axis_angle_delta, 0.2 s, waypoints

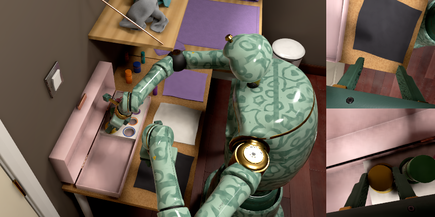R 652 38 48, 50 -1 -87, -4 -100 -1, 43. L 390 251 182, 1 -16 -99, -100 -1 -1, 60. Base. Camera 275 775 1113, 13 -63 -76, -98 -22 2

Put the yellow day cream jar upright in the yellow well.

right position: 0.0 0.0 0.0; gripper: 3.8
left position: 0.0 0.0 0.0
base: 0.0 0.0 0.0
